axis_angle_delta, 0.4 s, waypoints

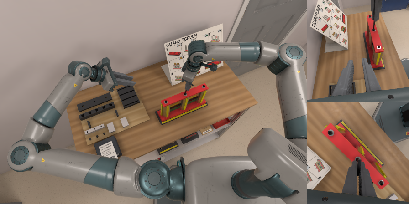R 537 73 272, -1 0 -100, -88 47 1, 5. L 524 360 352, 29 -64 -71, -91 -41 0, 22. Base. Camera 24 229 1084, 46 3 -89, 1 -100 -3

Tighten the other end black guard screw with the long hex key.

right position: 0.1 0.0 1.1; rotation: -0.04 -0.01 1.00 2.8; gripper: 0.0
left position: 0.0 -0.1 0.0; rotation: 0.80 -0.54 0.26 0.1
base: 0.0 0.0 0.0
